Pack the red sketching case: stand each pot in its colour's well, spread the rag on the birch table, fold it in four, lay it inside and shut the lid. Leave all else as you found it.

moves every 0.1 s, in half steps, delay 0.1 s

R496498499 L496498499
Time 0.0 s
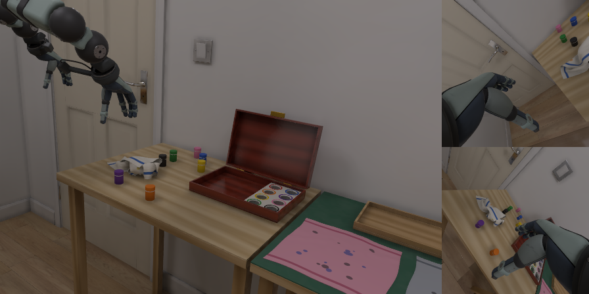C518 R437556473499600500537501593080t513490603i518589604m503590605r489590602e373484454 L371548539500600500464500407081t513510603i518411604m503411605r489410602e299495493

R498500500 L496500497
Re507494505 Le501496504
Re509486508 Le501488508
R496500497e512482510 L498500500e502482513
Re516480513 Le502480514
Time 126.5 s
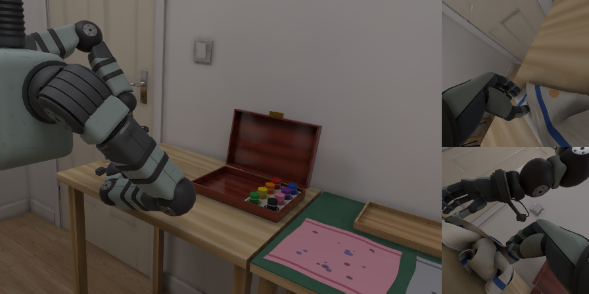C518 R445602525515557580511418556000t512535604i518540605m503540606r490538602e482588430 L414613548499600500560500420030t512482604i518439605m504439605r490438602e401508524

L498508498
hold
L500498500
hold
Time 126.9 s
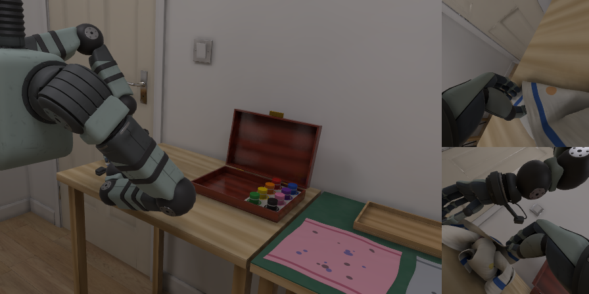C518 R445602525515557580511418556000t512535604i518540605m503540606r490538602e482588430 L414615548500600500559500420030t512482604i518439605m504439605r490438602e401510524

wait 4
L500498498
hold
hold
L498500498
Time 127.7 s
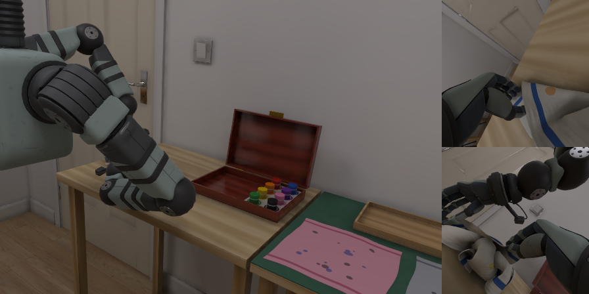C518 R445602525515557580511418556000t512535604i518540605m503540606r490538602e482588430 L415615548500600500559500420030t512482604i518439605m504439605r490438602e401510524

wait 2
L498502498
L498506498
L498506500
hold
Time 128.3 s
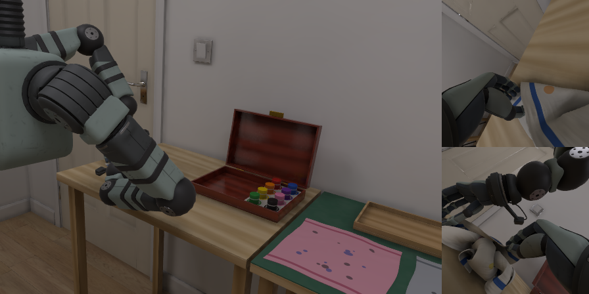C518 R445602525515557581511418556000t512535604i518540605m503540606r490538602e482588430 L415616548500600500559500420030t512482604i518439605m504439605r490438602e402511524

hold
Lt501497500i500502500m500503500r500504500
Lt501495500i500504500m500504500r500505500
Lr500505500
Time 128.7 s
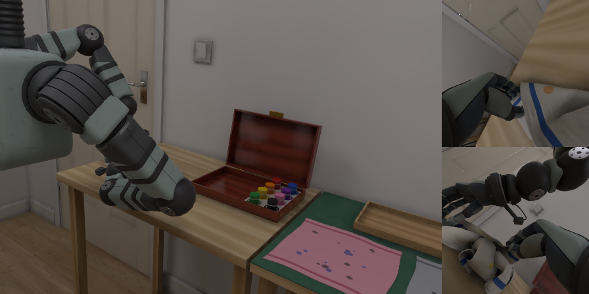C518 R445602525515557581511418556000t512535604i518540605m503540606r490538602e482588430 L415616548500600500559500420027t512481604i518441605m504441605r490441602e402511524

Lt500495500i500503500m500504500r500505500
Lt500496500i500503500m500504500r500505500
Lt500496500i500503500r500505500
Lt500496500i500503500m500504500r500505500
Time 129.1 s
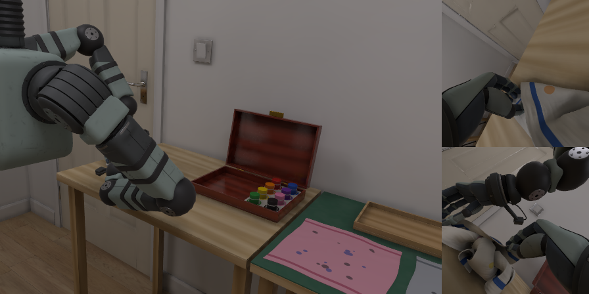C518 R445602525515557581511418556000t512535604i518540605m503540606r490538602e482588430 L415616548500600500559500420019t512477605i517445605m504446605r490447602e402511524

Lt500495500i500503501m500504501r500505500
Lt500495500i500503501m500504501r500505500
Lt500495500i500504500m500504500r500505500
Lt500495500i500506500m500505500r500506500
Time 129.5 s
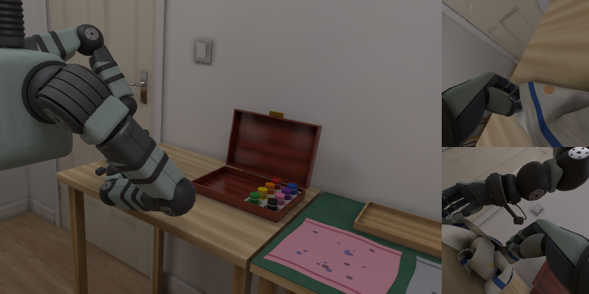C518 R445602525515557581511418556000t512535604i518540605m503540606r490538602e482588430 L414615548500600500560501420010t512472605i517448606m504450605r490453602e402511524

Lt500495500i500506500m500505500r500506500
Lt500494500i500506500m500505500r500506500
Lt500494500i500507500m500506500r500505500
Lt500493500i500507499m500506500
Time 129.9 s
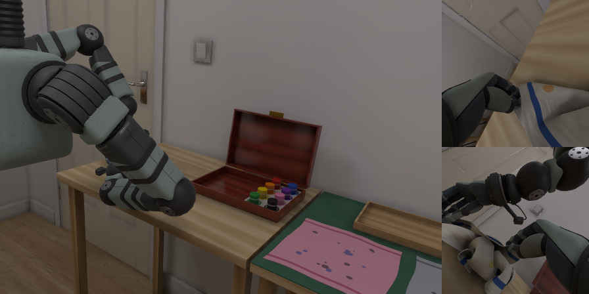C518 R445602525515557581511418556000t512535604i518540605m503540606r490538602e482588430 L414615548500600500560501420002t513469606i517454606m504455606r489460603e402511524

Lt500494499i500507498m500506499
Lt500493498i500503499m500502499
Lt502476491i499513494m500508496
Lt504460480i497522489m501512493
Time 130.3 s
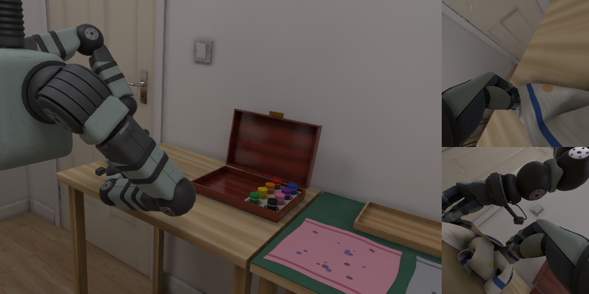C518 R445602525515557581511418556000t512535604i518540605m503540606r490538602e482588430 L415615548500600500559501420000t513468606i518456606m503457606r490462603e402511524

Lt507451469i496527484m502515491
Li494526485
Lt507455470i495527484
hold
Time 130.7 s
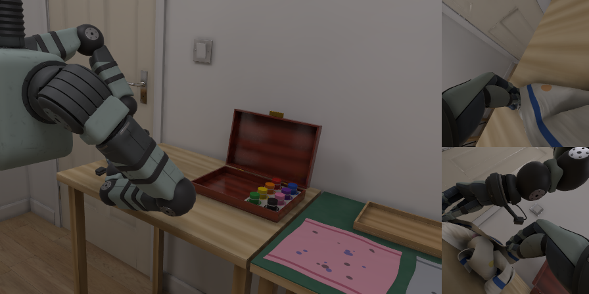C518 R445602525515557581511418556000t512535604i518540605m503540606r490538602e482588430 L415615548500600501560501420000t513461605i519455606m503460605r490462603e402511524

hold
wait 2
R500498498 L497494495498504500500
R503496496 L496478497500510500500
R507490493498498500500 L498460500500518500500i495530483
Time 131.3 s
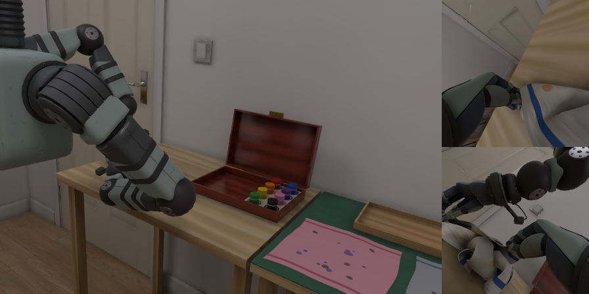C518 R445602525515557580511418556000t512535604i518540605m503540606r490538602e483588430 L414614548500600500558500418000t513461605i519455606m503460605r490462603e401508524

R512484492496498501500 L498448498500524500500
R512480492492496501500 L498450498500530500500
R512478492486494502500 L500456500500534500500
R511476494483494503500 L500458500500534500500
